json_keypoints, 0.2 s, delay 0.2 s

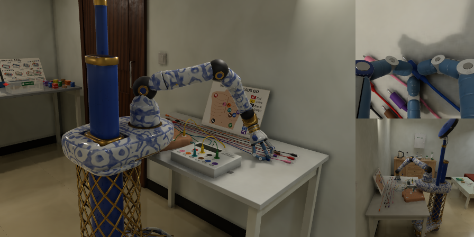R 498 -414 7, -5 -58 -82, 9 81 -58, 12, tips 0 -13 133, 12 6 132, -15 7 132. Base. Camera -837 -1074 614, 69 67 -28, 70 -72 3
{"arm": {"points": [504.2, -344.5, 105.0, 496.8, -426.8, 16.4, 499.8, -400.5, -2.3], "thumb": [0.0, -12.6, 132.6], "index": [12.5, 5.8, 132.4], "middle": [-14.8, 6.7, 132.1]}, "base": [0.0, 0.0, 0.000]}

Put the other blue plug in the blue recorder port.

{"arm": {"points": [501.2, -344.6, 124.0, 493.3, -422.2, 32.3, 495.1, -406.1, 20.6], "thumb": [0.0, -10.0, 131.2], "index": [8.3, 5.0, 131.1], "middle": [-10.3, 5.6, 131.2]}}
